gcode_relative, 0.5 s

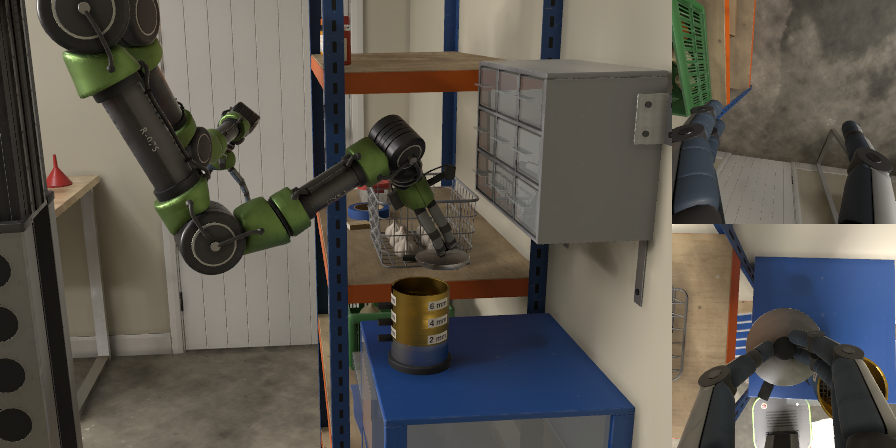R 652 -72 186, 46 -2 -89, 2 -100 3, 16, tips 0 -18 145, 12 14 146, -12 17 147. L 260 739 106, 0 0 -100, -100 0 0, 126, tips 0 75 145, 12 -74 147, -12 -74 147. Base. Camera 253 -1324 578, 15 95 -26, 99 -16 -2

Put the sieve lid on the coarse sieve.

T1 G91 G1 X-50.2 Y-66.7 Z-0.5 A0.0 B1.0 C13.6 S1.4
